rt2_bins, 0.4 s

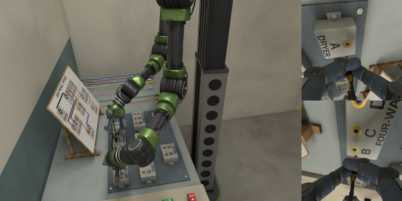R 374 270 98, 7 52 -85, -94 -25 -23, 0, tips 0 -8 143, 12 -4 142, -12 14 147. L 350 453 98, 24 -48 -85, 97 5 24, 0, tips 0 8 144, 12 4 142, -12 -14 148. Base. Camera 168 1103 822, 3 -84 -54, -100 1 -6

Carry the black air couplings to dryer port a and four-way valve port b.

0 128 128 128 129 127 128 255 128 117 134 128 137 133 128 136 132 128 128 128 127 128 128 255 128 137 134 128 121 132 128 121 132 128 128 128
